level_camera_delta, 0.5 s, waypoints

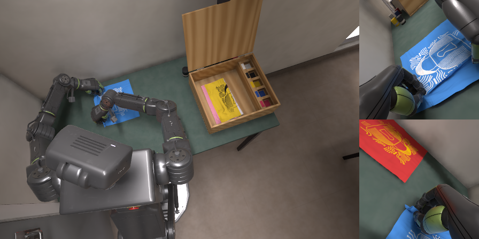R -456 1180 401, -1 100 1, -93 0 -36, 0, tips 18 48 120, 21 59 125, 5 38 120, -12 48 122, -28 49 109. L -511 1181 566, 1 100 0, -95 1 -32, 0, tips 15 -50 117, 22 -53 124, 4 -57 122, -13 -57 122, -27 -59 109. Base. Camera 1194, -3 95 32, 100 3 0

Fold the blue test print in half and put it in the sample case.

R500502500500500500500t501520489i499483493m500500500r500500500l500500500 L498506497499500501500t503484492i497518493m500506500r500506500l500507500 B500500500
